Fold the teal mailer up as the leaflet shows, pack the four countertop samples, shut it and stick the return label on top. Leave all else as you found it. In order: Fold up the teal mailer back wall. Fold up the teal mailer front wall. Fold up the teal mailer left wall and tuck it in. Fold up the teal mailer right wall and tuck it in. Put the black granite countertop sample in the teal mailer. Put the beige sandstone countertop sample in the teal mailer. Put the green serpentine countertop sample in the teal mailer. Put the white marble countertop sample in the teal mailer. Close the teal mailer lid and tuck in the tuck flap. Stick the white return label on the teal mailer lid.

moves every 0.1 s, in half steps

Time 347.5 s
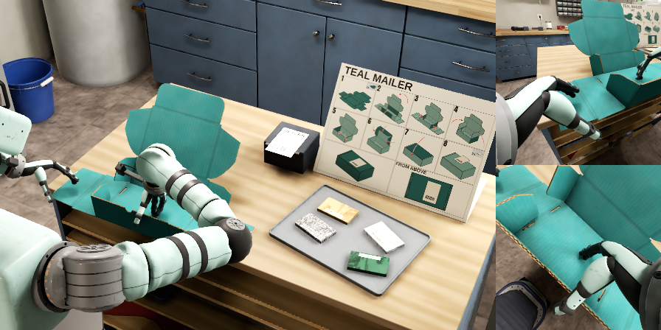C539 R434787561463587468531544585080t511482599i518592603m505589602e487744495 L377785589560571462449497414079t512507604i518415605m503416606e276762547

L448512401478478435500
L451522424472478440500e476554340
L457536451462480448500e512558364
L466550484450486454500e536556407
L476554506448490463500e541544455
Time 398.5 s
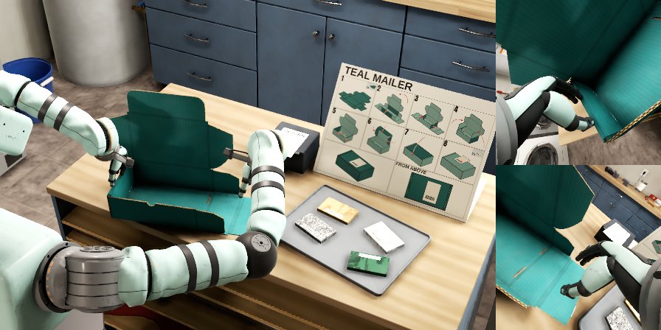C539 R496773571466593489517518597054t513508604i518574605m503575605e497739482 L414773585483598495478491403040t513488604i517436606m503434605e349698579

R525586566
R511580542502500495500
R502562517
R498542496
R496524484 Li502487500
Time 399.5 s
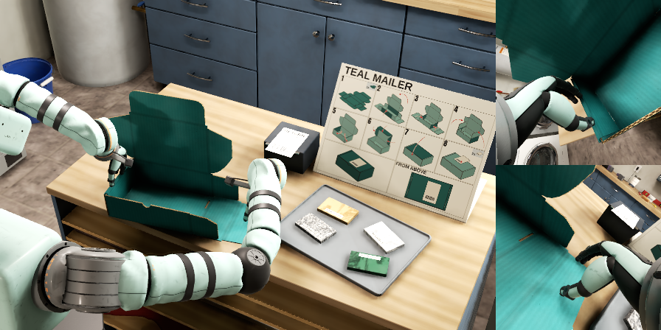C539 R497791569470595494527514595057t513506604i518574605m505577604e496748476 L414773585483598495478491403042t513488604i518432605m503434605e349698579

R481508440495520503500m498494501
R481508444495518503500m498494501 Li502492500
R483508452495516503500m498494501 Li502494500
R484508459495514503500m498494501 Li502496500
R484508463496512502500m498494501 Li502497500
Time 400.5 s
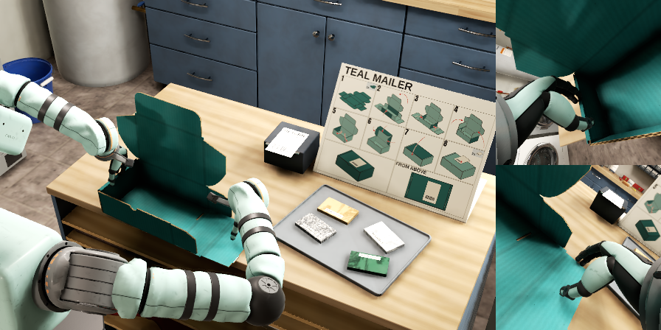C539 R491791553469595500545514588055t513505604i518574605m503573605e501747459 L414773585483598495478491403043t513488604i518429606m503434605e349698579

R502496499m499499502 L496494497t500495500i500508500m500505500
R504484503t500498500 L497476499496502500500i500511500
R503478505500502504500m499501500 L499464498496514500500t500496500i500512500m500505500
R500476504504504507500m501503499 L498468496496530497500t500497500i500506499m500504500
R497484504506506511500 L497482499495550496500t500497500i500503499
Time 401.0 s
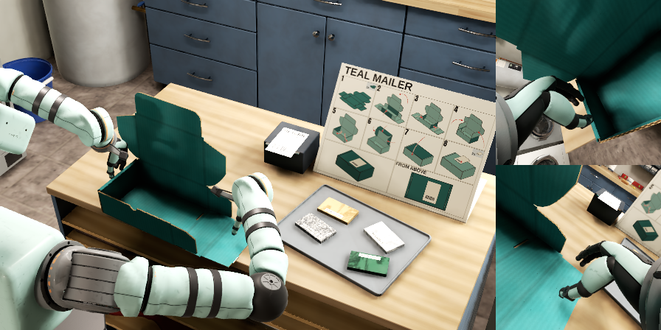C539 R492787555465594502546516587059t513503605i518576605m503574606e502745459 L414768585482598495463489408028t513482604i518442605m503441605e344696579

R493490504509506513500 L498492501493564495500t500497500i500501500m500502500
R494494506509508513500m500501499 L499498503493570495500i500502500
R496494505509508513500 L501498502494572494500t501487497i499509498m500504499
R496496502510506515500 L503498501494572494500t500499500i500501500m500501500
R496496502510506515500 L503498501494572494500t500490498i500506499m500504499
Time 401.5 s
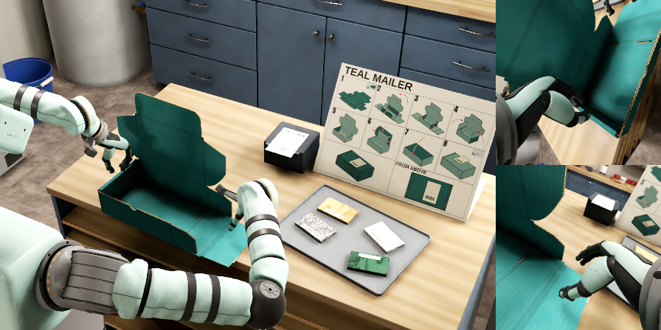C539 R491786556453587513550514586059t513503604i518576605m503575605e501748456 L415767586485599500413487452017t514475603i518446604m503444605e330705583

R496494502510508515500 L501498502494572494500t499505501i500495501m500498500
R495494503512508514500 L499498503493572492500i500496501m500498501
R495496503512508514500 L501498502492574493500
R495494503509506513500 L504498500494572494500t500503501
R496496502509506513500 L520506491497558495500
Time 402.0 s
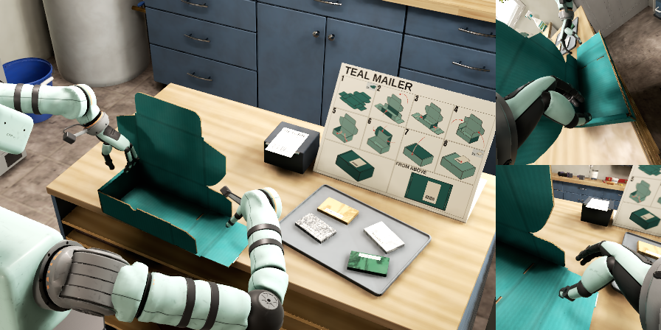C539 R490785558443579525554512584060t513503604i518576605m503575605e500751453 L417767586492600502402492516024t513479604i518442605m503442605e325715584

R497496504510508515500e490524494 L538522482498542496500
R496496502510508515500 L546558479499524498500
R495494503512506514500 L545590482
R494496501508504510500 L528594489
R496496500503502505500 L512584493
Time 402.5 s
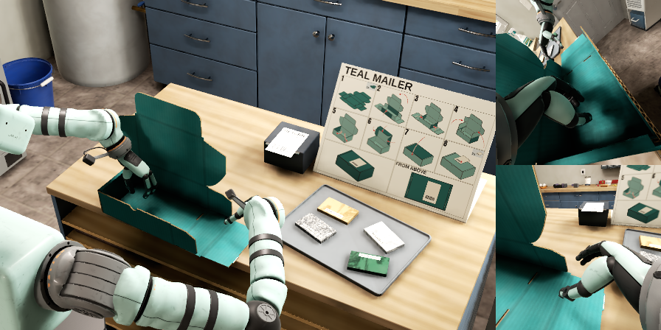C539 R489784559437569534557512581060t513503604i518576605m503575605e498756451 L428787583493600501405493531024t513479605i518442605m503442606e337729583

L503562496
L497538499
L496518497
hold
L494516501
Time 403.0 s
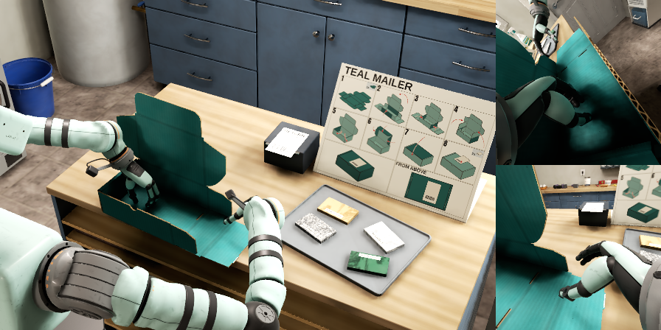C539 R489784559436569535557512581060t513503604i518576605m503575605e498756451 L429792582495600502405494531022t513479605i517445604m503445605e338734582

Li501497501m500497501
R495498503500502500500 Li501496501
R486498508499504498500 Li501495502m500496501
R477498512499506498500 Lm500495502
R474498514499508498500 Li501495502
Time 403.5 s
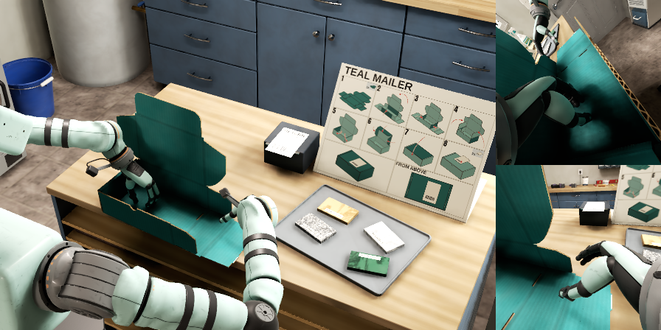C539 R486784561438569536560512579060t513503604i518576605m503575605e498756452 L428792582495600501405495531022t513479605i518445605m504444605e338734582

R474498514498508496500 Li501494502
R474498514498508496500 Lm500495502
R470500512498508496500 Li500494502
R463502495495514491500 Li500493502
R455504477494520485500
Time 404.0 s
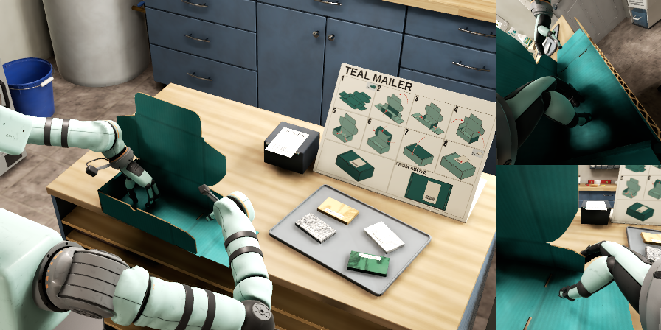C539 R478785562447574540569510572060t513503604i518576605m503576605e496759455 L428792582495600501405495531023t513479605i518444605m504443605e338734582

R444504469493524479500
R436504471491526475500 Li501492502m500495502
R431502483488526479500
R428502498486526483500i500498500
R430502518488524486500i500497500 Li501492502
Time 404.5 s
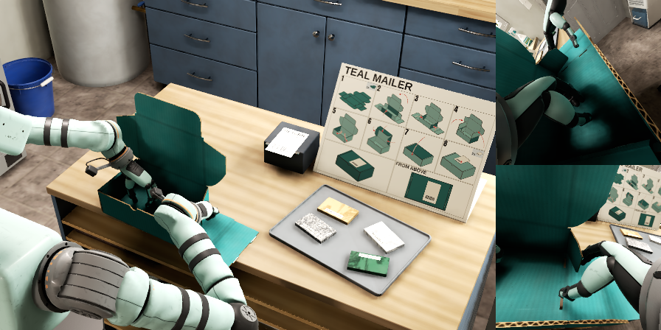C539 R461787558472586543585501552061t513503604i518578605m503576605e489769461 L428792582495600501405495531023t513479605i518444605m504443605e338734582

R435502531492522489500
R444504544494518489500i500497500 Li500491501
R455508555497514486500i500497501 Lm499495501
R471510564497516481500
R484508563496518480500e452492574
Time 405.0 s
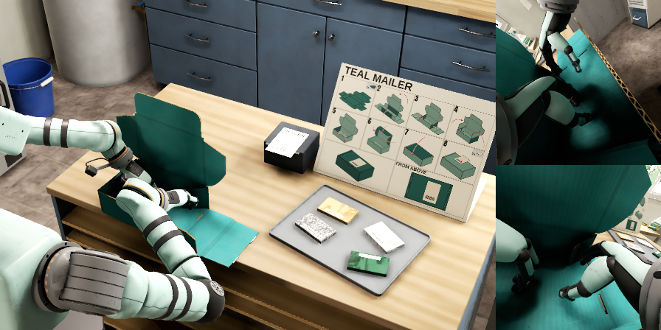C539 R451789570490590543592492538059t513503604i517574606m503576605e472775483 L428792582495600501405495531024t513479605i517443605m503442605e338734582

R492504539497510486500 Li501491502
R498502513
R503498501500500500500i500501500
hold
Ri500502499 Lm500497502
Ri501502499
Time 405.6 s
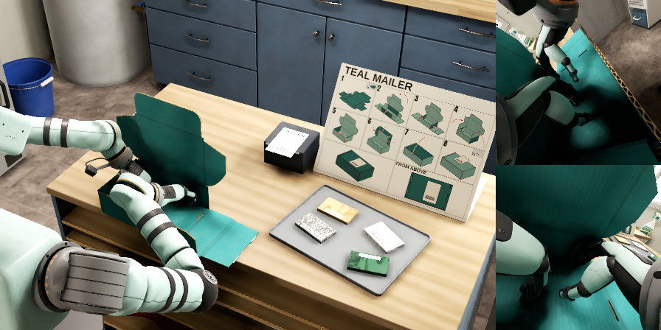C539 R450789575497591542593487534059t513503604i517574605m503575605e469774489 L428792582495600501405495531025t513479605i518443605m503441605e338734582

Ri501503499
Lm500498502
R504500498
R506500499i500502500
hold
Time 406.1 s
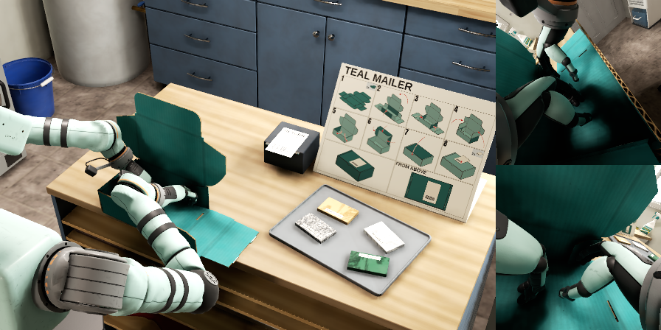C539 R451790575497591542593487534060t513503604i518576605m503576605e469774488 L428792582495600501405495531024t513479605i518443605m503442605e338734582

Li501490502
R500498500 Lm500498501
hold
R506496485500496504500t500504500i500494500m500495500
R515492448504484516500t500510500i500488500m500490500 Li500490501m500499501
R529488425507472526500t500512500i500487500m500488500
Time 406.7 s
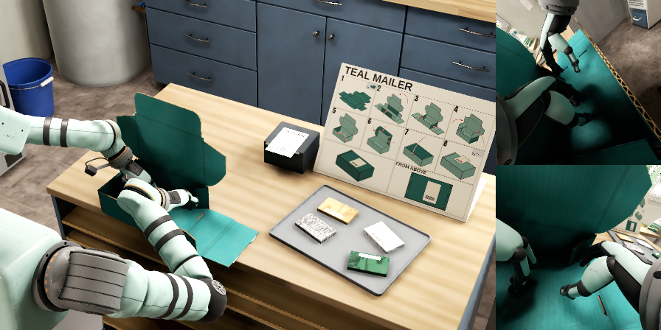C539 R452789570491590543592491539051t513507605i518571605m503571605e473775482 L428792582495600501405495531025t513479605i518443606m503441606e338734582

R550488429512462530500t500511500i500494500m500490500
R565490444516458530500t500503500i500495500m500495500
R572490456519456531500t500503500m500497500e585428372
R575490461518454533500t500501500i500499500m500499500e569416385 Li501489501
R577490465518454538500t501513498i500493499m500496499e553410409
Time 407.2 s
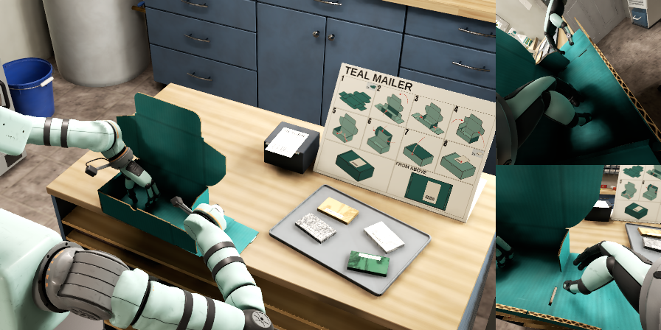C539 R468786554445573541567508574032t513516605i518562605m503561605e496760450 L428792582495600502405495531024t513479605i518443605m503442605e338734582

R571490463520458537500t500502500i500499500m500499500e539416433 Lm501499501
R556496456528466526500t501510498i500493499m500496499e512462439 Li500488501
R530502443532474512500t499496501i500502501m500501501e483518432
R487502423525480491500e476516419 Li500488502
R451498427515482473500e489486433 Li500488502
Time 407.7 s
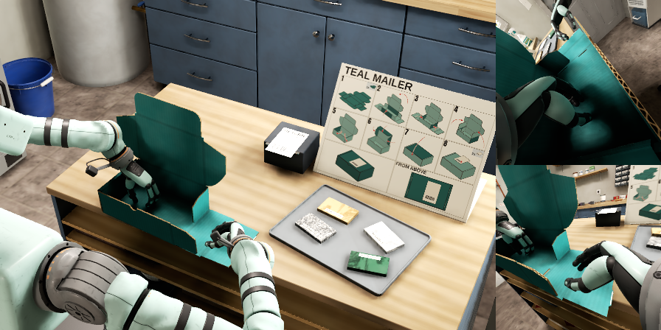C539 R474786538429559537543495590027t513520605i518559605m503560605e498752430 L428792582495600502405495531024t513479605i518443605m504442605e338734582

R432496480510480465500e504484495 Lm500499502
R440498535508478461500e509508550 Li500488502
R473494567510476460500
R499494573509474463500
R495494571511472466500
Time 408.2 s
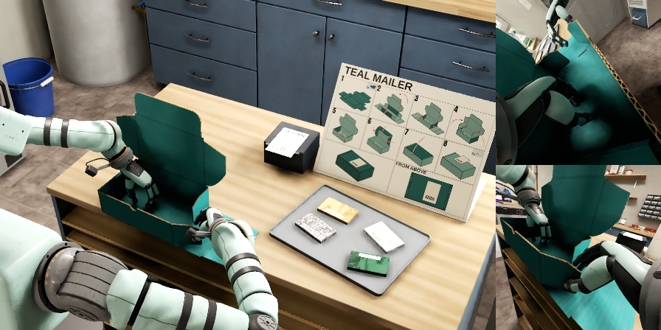C539 R466785549446579529516476596030t512517605i518560606m503560606e499752440 L428792582495600502405495531024t513479605i517443605m504443605e338734582

R479496566510470472500 Li501487502
R459500559500466479500t501501499
R445504549488464491500
R434508534480468504500t501501499
R430508518475474516500t501501500 Lm499498501
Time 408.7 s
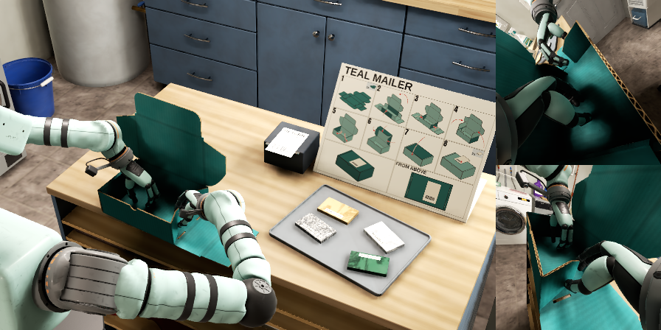C539 R452787561446584506484482597029t512518604i518560606m503560606e498754463 L428792582495600502405495531024t513479605i518443605m504443605e338734582

R430508497474482519500 Li501486502
R440508487476488515500
R467504490487494509500
R501496497497502504500
R537478500506510503500t503498501
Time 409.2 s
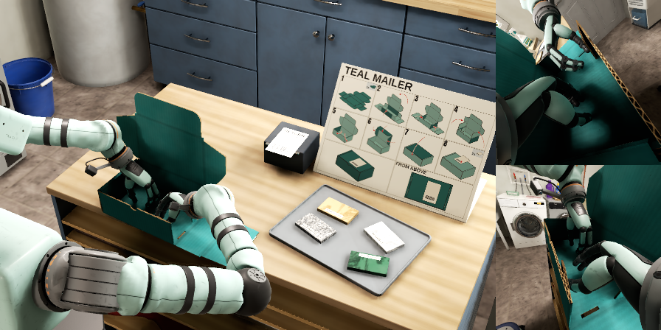C539 R444788560438578493479492598027t512520604i518560606m503560606e496755470 L428792582495600501405495531024t513479605i518442605m503442605e338734582

R560458501512518505500
R557440496509524509500t502498501
R543434483502526512500
R538452461498526517500t500499500 Lm500499501
R539474442498528522500
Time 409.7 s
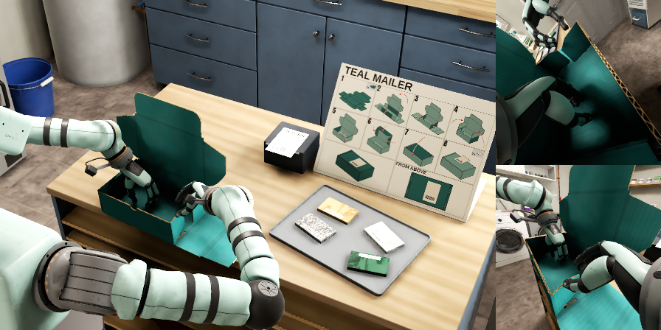C539 R457774554430571511503487599030t514518605i518560606m503560606e501748457 L428792582495600501405495531024t513479605i518442606m503442606e338734582

R540490428497528524500
R542498422496526525500t499500500
R541502421496526525500
R537502430495524521500
R520500462497512511500
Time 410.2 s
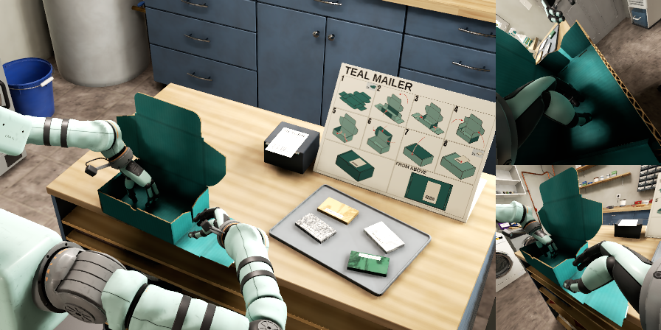C539 R467773535422556527529494595030t513517605i518560606m503560606e501743430 L428792582495600501405495531024t513479605i518443606m503442606e338734582

hold
R499500503501500502500
Li501486501m500499500
hold
hold
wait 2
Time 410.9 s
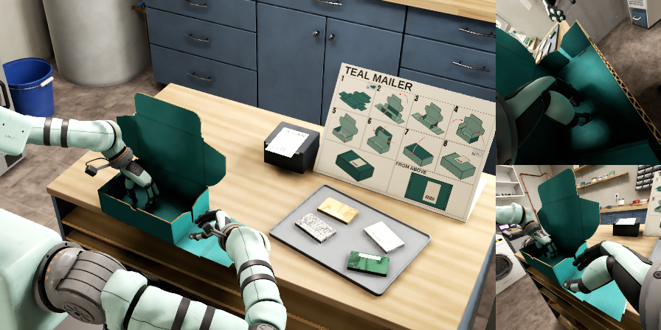C539 R467773535421555528529493595030t513517605i518560606m503560606e500743428 L428792582495600501405495531024t513479605i518443605m503442605e338734582

R497498499
hold
hold
R491530455494518519500
R482560409492536539500t500495500i500506500m500506500 Lm501499501
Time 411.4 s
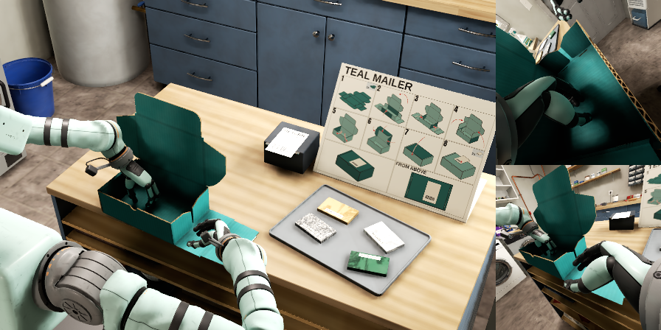C539 R465777528419548534538499592030t513517605i518560606m503560606e499743423 L428792582495600501405495531024t513479605i518443605m503442605e338734582

R484568399495542546500t500489500i500512500m500512500
R491570414498542547500t500484500i500516500m500516500
R506572444506540552500t500482500i500518500m500518500 Lm500499501
R520570478513536552500t500485499i500515499m500515499
R531552511511524537500i500509499
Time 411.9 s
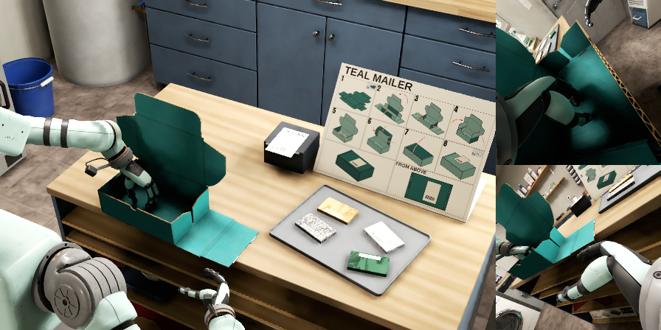C539 R467795513424508564564520574075t513496605i518584605m503583605e470767400 L428792582495600502405495531024t513479605i518442605m504442605e338734582

R536528533508512519500
R535504543505504504500t500498500
R529484541503498494500
R515460528507494485500
R502440517512490480500e528484510 Lm499499501
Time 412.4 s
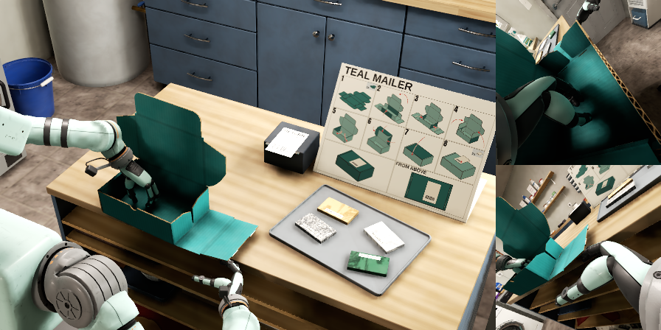C539 R474793522424505565565515575080t512493604i518586605m503586605e470774408 L428792582495600501405495531024t513479605i518442605m504442605e338734582

R497436527511488474500e541478516
R496444543508488468500e550478534
R496450555509488466500e553476546
R492454561509490466500 Li501486502
R486462562511496462500
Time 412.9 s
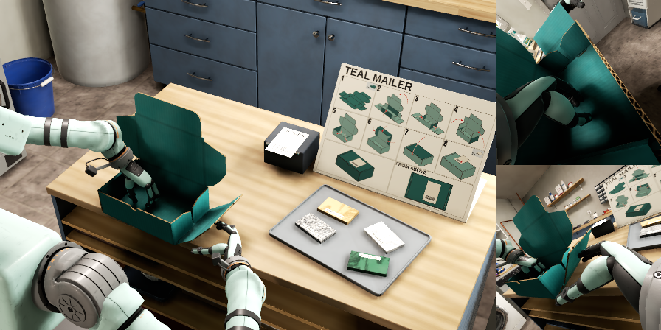C539 R473779534421523557557491582080t512493604i517585605m503586605e483768418 L428792582495600501405495531024t513479605i518442605m503443605e338734582

R479472562516502459500
R473476563524504457500
R467480561530504459500 Lm500498501
R462490560537504464500
R461496553542502468500 Li502486502
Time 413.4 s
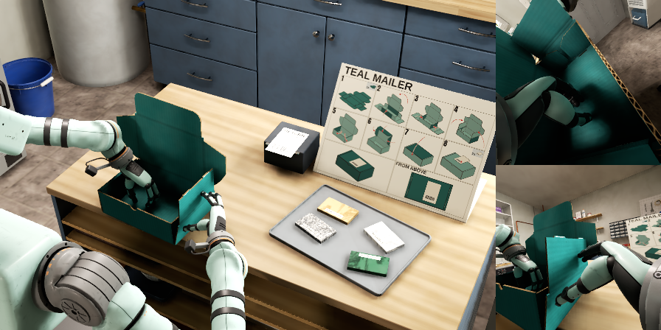C539 R466774551435536567548451573080t512493604i517585605m503586605e481776433 L428792582495600501405495531024t513479605i518443605m503443605e338734582

R474498532526502481500i501501500
hold
R500500500502500499500
R502500499
Ri500499500 Li501487502
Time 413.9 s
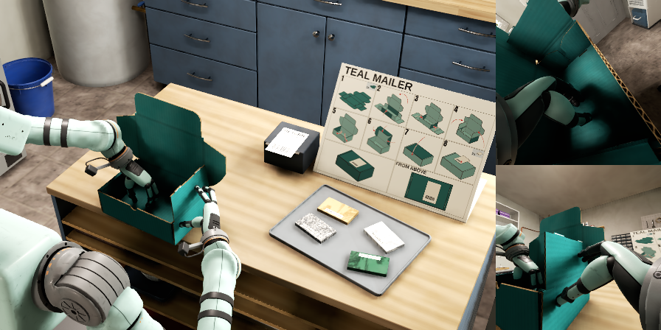C539 R463774555438533572543438566080t512493604i518587605m503586605e470786438 L428792582495600501405495531024t513479605i518442606m503442606e338734582

hold
R498498501499498498500 Li501486501
R491496505497490486500
R485494510492482473500 Lm500499500
R482494512485480469500
R484496513477482471500i501499501
